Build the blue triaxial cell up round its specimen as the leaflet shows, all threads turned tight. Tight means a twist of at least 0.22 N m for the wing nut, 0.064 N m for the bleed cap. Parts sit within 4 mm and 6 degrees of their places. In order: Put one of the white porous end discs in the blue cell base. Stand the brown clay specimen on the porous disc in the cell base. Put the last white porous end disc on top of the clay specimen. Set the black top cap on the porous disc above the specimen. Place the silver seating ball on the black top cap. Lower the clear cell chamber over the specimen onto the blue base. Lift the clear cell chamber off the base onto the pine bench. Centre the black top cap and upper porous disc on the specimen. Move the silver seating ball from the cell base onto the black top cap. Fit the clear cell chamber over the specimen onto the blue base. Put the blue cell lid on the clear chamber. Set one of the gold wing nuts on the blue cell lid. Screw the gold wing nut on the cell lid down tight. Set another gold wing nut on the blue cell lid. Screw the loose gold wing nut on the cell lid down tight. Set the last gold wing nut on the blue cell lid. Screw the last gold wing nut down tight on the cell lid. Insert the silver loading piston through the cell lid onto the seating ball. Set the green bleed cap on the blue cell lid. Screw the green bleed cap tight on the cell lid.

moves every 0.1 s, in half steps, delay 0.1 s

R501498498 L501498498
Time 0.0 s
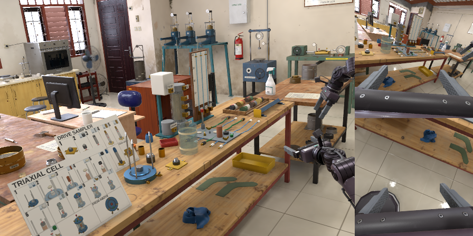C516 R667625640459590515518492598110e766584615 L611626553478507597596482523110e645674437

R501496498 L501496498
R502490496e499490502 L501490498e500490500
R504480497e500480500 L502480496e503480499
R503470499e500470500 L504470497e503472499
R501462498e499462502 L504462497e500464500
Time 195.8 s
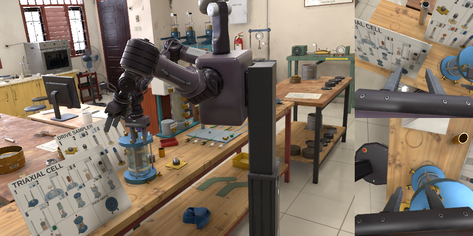C516 R443634609500600500408500540048e492533656 L424599563454587519539500592050e473522479

R469500499
R472500514
R479498530
R489498540
R503498545
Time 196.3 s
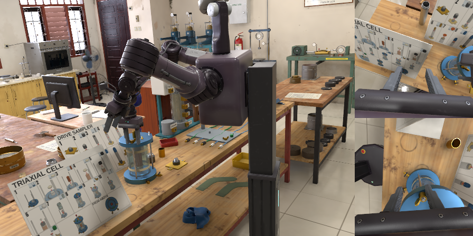C516 R436634612500600500408500540048e492534655 L424599563454587519539500592050e473522479

R517498544
R529498539
R535500528
R526500514
R509498500501500498496
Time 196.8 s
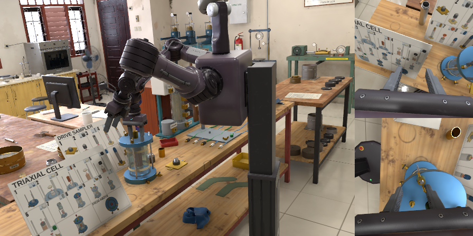C516 R441634620499600500408500540048e495533663 L424599563454587519539500592050e473522479

R477498487
R453500477500500500500
R466500483
R489500494
hold
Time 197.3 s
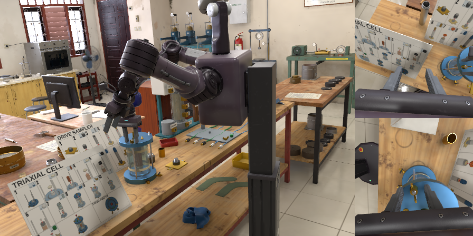C516 R434635616500600500408500540044e492535656 L423599562454587519539500592050e473522479

R504498505499500502460
R504496502500500500460
R503498499500500500470
hold
hold
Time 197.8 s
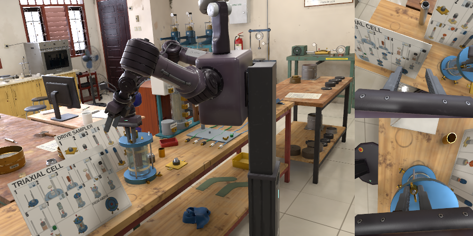C516 R435635617500600500408500540017e492535656 L424599563454587519539500592050e473522479

hold
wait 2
R500498500499532502500
R500498500499564502500e496514503
R502500501500576500500
R502500501500576500500
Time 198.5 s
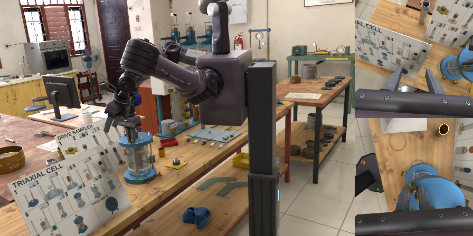C516 R435634616500600500429500570016e492537657 L424599563454587519539500592050e473522479

R502500501499576502500
R502500501501576503500
R502500501502576501500
R502500501500576500500e497506496
R502500501500576500500
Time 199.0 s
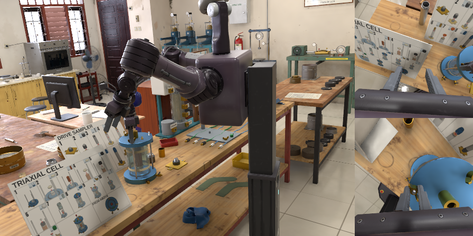C516 R435634616500600500493500600016e491541659 L424599563454587519539500592050e473522479

R502500501500572500500e497506496
R502500501499556502500e498496495
R502500501499536502500
R502500501500528500500
R502500501500526500500
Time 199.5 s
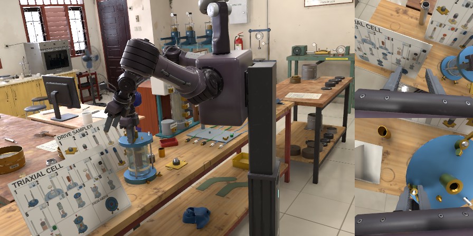C516 R435634617500600500539500592016e491541659 L424599563454587519539500592050e473522479

R502500501500526500500
R502500501500526500500e500494496
R502500501500528500500
R502500501502528501500e498498495
R502500501502526501500
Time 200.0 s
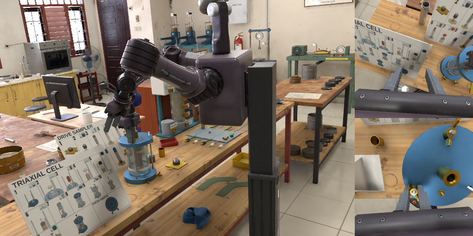C516 R435634617500600500559500581016e491541658 L424599563454587519539500592050e473522479

R502500501499526502500
R502500501499528502500
R502500501499532502500
R502500501499550502500e498498495
R502500501499564502500
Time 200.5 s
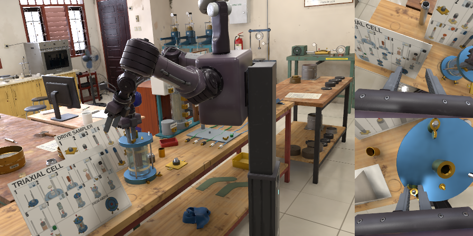C516 R435634617500600500584500554016e491541659 L424599563454587519539500592050e473522479

R502498501500500500500
hold
hold
hold
hold
R503498499499504502500
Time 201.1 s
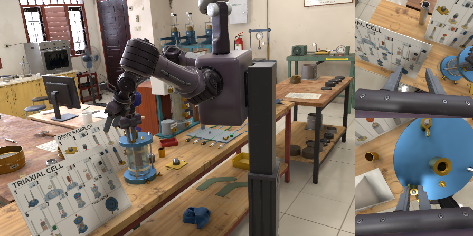C516 R435634617501600500581499559016e491541658 L424599563454587519539500592050e473522479

R504498500499522502500
R504498500500540500500e499500497
R503500499500534500500
hold
hold
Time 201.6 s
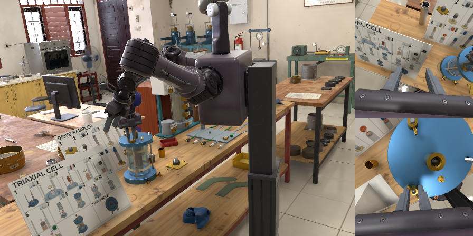C516 R435634617501600500590499543016e491541658 L424599563454587519539500592050e473522479

hold
R502500501499504502516
hold
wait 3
R504498500
hold
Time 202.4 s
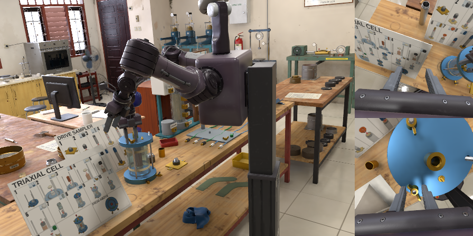C516 R434635616500600500591500542032e491541659 L424599563454587519539500592050e473522479

R504498502
hold
hold
R504470502
R507440508e511454497
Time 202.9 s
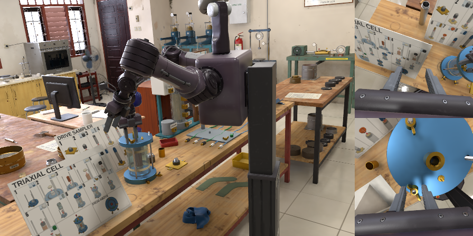C516 R435632617500600500591500541032e492540659 L424599563454587519539500592050e473522479

R522430530502500501500e525436513
R539438553504502502500e536448538
R553462575505502503500
R559488587506502501504
R561504593506502501500
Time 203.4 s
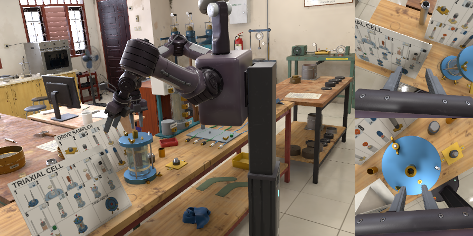C516 R445620632498600504592500540032e503528672 L424599563454586519539500592050e473522479

R560514590506502501508
R560522586506502501500e554502559
R560528586506502501511e554504555
R560528586507500504500e558510552
R560530586507502504504e560514549
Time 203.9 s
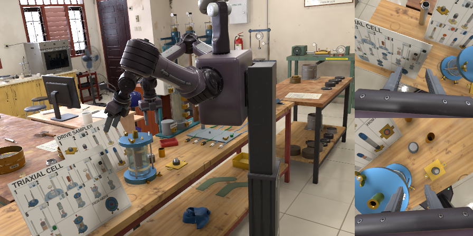C516 R460626656496599510592500539044e519529690 L424599563454587519539500592050e473522479

R560532586506502501500e563518548
R560532586506502501504e562516541
R561532584508502502500
R561530584507502504500
R561530584505502503500e580542537
